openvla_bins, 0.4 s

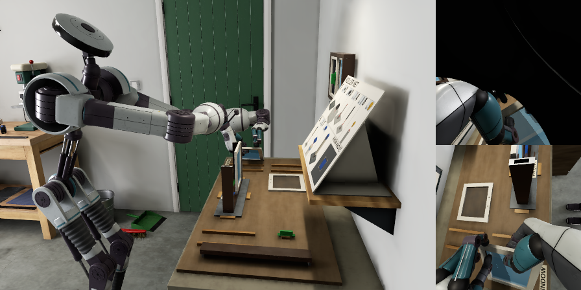R 147 23 1765, 68 37 64, -13 91 -39, 0, tips 21 50 152, 29 67 154, 5 68 154. L 203 18 1737, -7 95 -29, 18 30 94, 23, tips 24 -27 133, 25 -87 135, 9 -54 92. Base. Camera 653, -4 -96 -28

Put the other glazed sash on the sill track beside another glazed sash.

128 115 126 117 128 130 0 127 122 132 128 132 131 128 131 129 130 94 138 128 128 128 46 128 128 128 128 128 128 128 128 128 128 128 128
